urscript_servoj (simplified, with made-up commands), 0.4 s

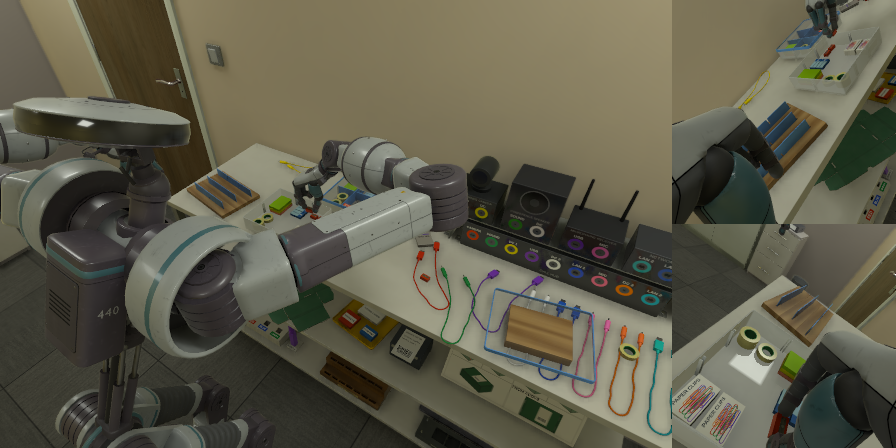R joints 121 31 -106 101 112 -43 -36, 657 69 91, -1 0 -100, -6 100 0, 10, tips 21 37 153, 23 79 155, 9 55 86. L joints 89 122 -78 126 118 -40 -39, 391 562 162, -1 -1 -100, -87 49 0, 45, tips 21 -13 153, 21 -102 155, 9 -55 93. Torso joints 430. Base. Camera -162 -665 943, 60 46 -65, 58 -82 -5
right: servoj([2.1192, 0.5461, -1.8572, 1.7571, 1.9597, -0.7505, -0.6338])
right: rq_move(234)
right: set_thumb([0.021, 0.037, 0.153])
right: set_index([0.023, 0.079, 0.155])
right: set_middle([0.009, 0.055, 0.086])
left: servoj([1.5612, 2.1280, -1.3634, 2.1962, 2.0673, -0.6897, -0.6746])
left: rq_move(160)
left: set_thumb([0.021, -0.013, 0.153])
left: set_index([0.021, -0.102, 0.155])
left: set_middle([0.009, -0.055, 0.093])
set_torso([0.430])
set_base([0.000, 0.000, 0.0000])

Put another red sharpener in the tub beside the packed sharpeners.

right: servoj([2.1140, 0.5120, -1.8679, 1.7492, 1.9145, -0.7088, -0.5605])
right: rq_move(255)
right: set_thumb([0.022, 0.041, 0.153])
right: set_index([0.024, 0.076, 0.154])
right: set_middle([0.009, 0.054, 0.087])
left: servoj([1.5635, 2.1281, -1.3655, 2.1951, 2.0702, -0.6894, -0.6779])
left: set_index([0.021, -0.101, 0.155])
left: set_middle([0.009, -0.055, 0.092])
set_base([0.000, 0.000, 0.0002])
